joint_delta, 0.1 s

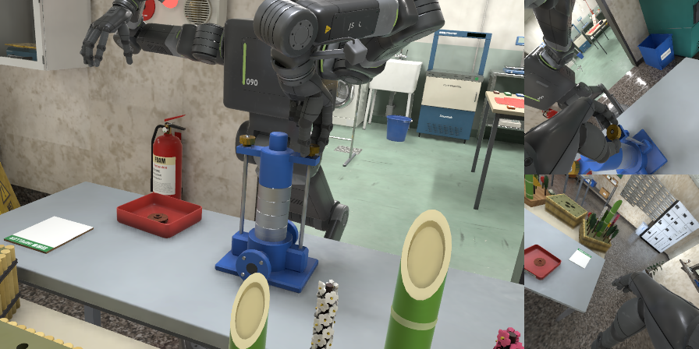R joints 113 96 -70 140 -86 91 -136, 292 -340 323, 0 0 -100, 100 0 0, 96, tips 15 -12 123, 21 106 124, 4 106 125, -13 107 122, -28 104 102. L joints 119 35 -126 67 133 -115 -153, 457 307 253, 0 0 -100, 100 1 0, 23, tips 13 -29 124, 24 -66 125, 6 -66 126, -10 -43 56, -22 -42 51. Torso joints 275. Base. Camera 1184 612 455, -83 -45 -31, -50 86 7

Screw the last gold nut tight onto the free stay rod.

R500500500500500500501500t500500500 L506540494488589560696504t500502500i500497500m500497500r500500500l501501500 B500500500
